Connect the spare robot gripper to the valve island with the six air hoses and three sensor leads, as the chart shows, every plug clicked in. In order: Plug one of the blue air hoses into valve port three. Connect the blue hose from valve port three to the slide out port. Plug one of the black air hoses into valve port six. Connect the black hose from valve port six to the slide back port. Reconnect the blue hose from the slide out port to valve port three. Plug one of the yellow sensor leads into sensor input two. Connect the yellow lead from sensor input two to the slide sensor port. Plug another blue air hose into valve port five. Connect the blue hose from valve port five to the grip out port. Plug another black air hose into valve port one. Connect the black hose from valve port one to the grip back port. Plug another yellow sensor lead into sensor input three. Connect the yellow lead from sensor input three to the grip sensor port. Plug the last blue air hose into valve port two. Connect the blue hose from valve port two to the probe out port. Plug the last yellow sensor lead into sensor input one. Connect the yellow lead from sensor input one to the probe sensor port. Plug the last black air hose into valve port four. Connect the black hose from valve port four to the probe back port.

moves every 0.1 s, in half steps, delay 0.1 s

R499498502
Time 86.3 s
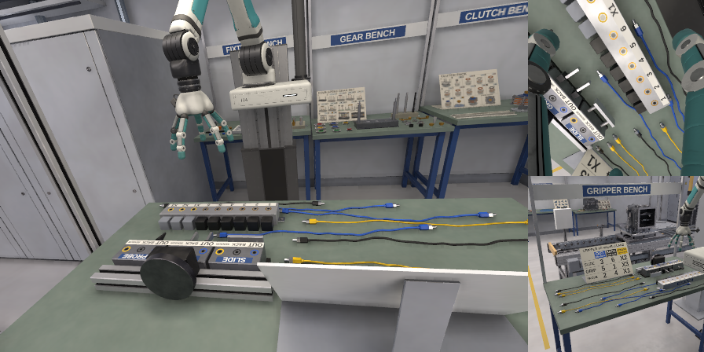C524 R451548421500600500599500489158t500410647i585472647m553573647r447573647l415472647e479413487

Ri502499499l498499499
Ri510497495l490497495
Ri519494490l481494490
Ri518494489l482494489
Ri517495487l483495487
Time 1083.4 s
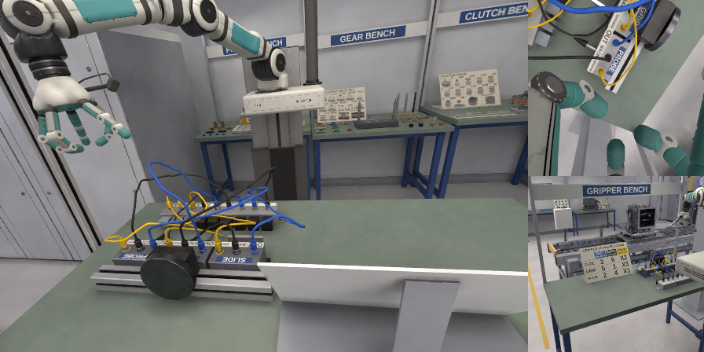C524 R400532377511599493443500418036t500474633i613463628m515521632r485521632l387464629e457460461

hold
hold
R505496514t500498500m501502501r499502500
R509494532
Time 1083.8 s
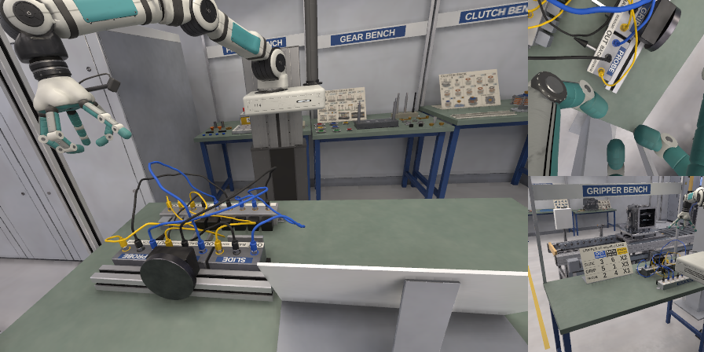C524 R400532377511599493443500418036t500474633i613463628m515521632r485521632l387464629e458459461

R513490555t500495500m503504500r497504500
R518488576t500498500m501501500r499501500
R523488592t500496500m503503500r498503500
R526488598t500499500m501501500r499501500
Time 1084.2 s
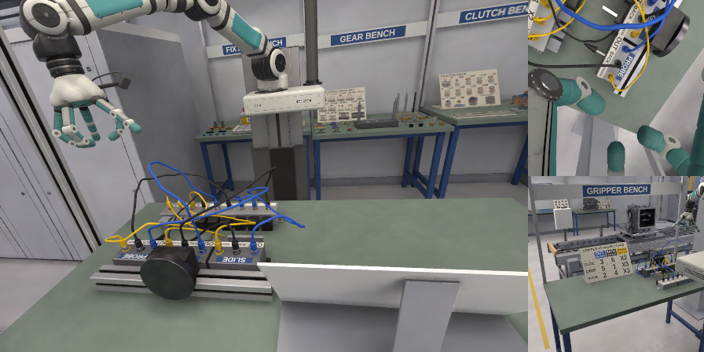C524 R404531393511599492443500418044t500470633i613463628m517524633r482524633l387464629e463442472

R524488594t500496503m503503503r497503503
R520490583t500494507m504505507r496506507
R514492561t500491510m506508510r494508510
R510494540t500490510m504506509r496506509
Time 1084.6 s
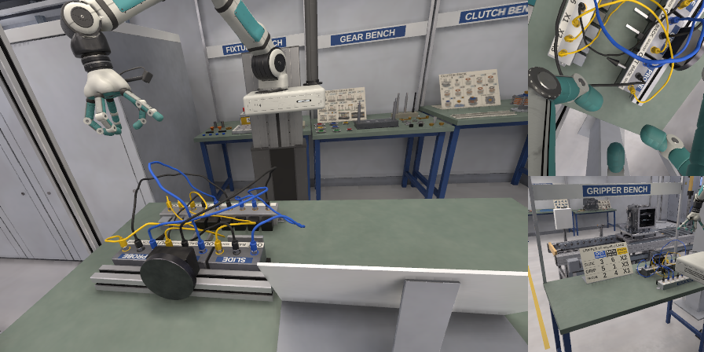C524 R408529409511599492443500418056t500464638i613463628m521529638r479529638l387464629e468430482

R506496519t500489507m506509507r494509507
Rt500492503m505507504r495507504
hold
hold
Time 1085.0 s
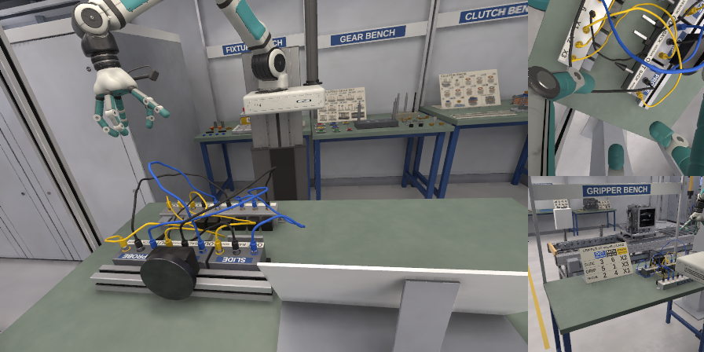C524 R408529412511599492443500418079t500452647i613463628m528538646r472538646l387464629e469429484

hold
hold
hold
R500496503
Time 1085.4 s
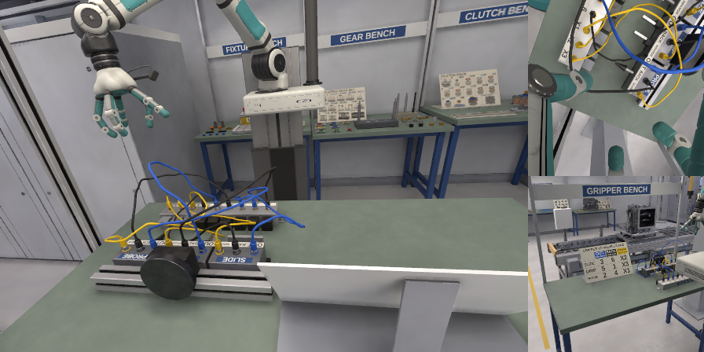C524 R408529412511599493443500418082t500451646i613463628m529540647r471540647l387464629e469429484

hold
hold
hold
hold
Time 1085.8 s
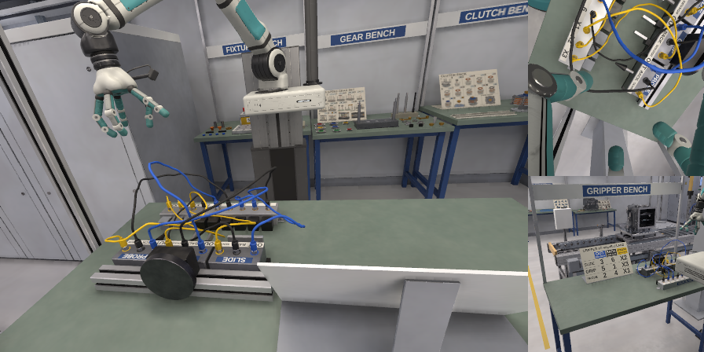C524 R408529412511599493443500418082t500451646i613463628m529540647r471540647l387464629e469429484

done
